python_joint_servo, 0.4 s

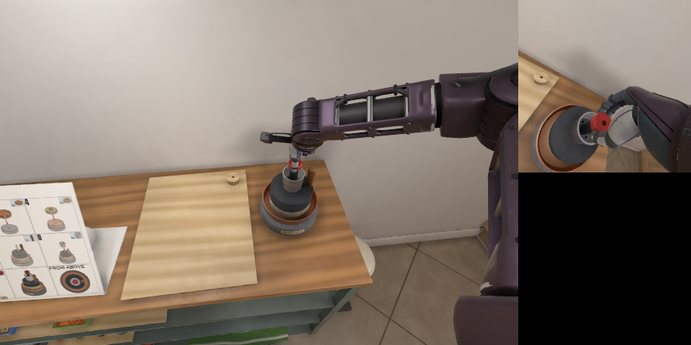R joints 106 39 -123 105 62 -63 93, 541 -154 222, -9 3 -100, 95 -28 -9, 29, tips 13 18 104, 21 58 106, 5 60 106, -8 35 48, -18 35 43. Torso joints 805. Base. Camera 130 -12 665, 66 -8 -75, -13 -99 0
arm.servo_j([1.856, 0.683, -2.139, 1.841, 1.079, -1.102, 1.629])
arm.gripper.move(0.029)
arm.move_thumb(0.013, 0.018, 0.104)
arm.move_index(0.021, 0.058, 0.106)
arm.move_middle(0.005, 0.060, 0.106)
arm.move_ring(-0.008, 0.035, 0.048)
arm.move_little(-0.018, 0.035, 0.043)
torso.move(0.805)
base.move(0.000, 0.000, 0.000)

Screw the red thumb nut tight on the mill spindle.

arm.servo_j([1.938, 0.394, -2.311, 1.638, 1.450, -1.335, 2.319])
arm.gripper.move(0.014)
arm.move_thumb(0.014, 0.033, 0.102)
arm.move_index(0.019, 0.050, 0.104)
arm.move_middle(0.005, 0.052, 0.104)
arm.move_ring(-0.009, 0.036, 0.047)
arm.move_little(-0.018, 0.036, 0.043)
torso.move(0.804)
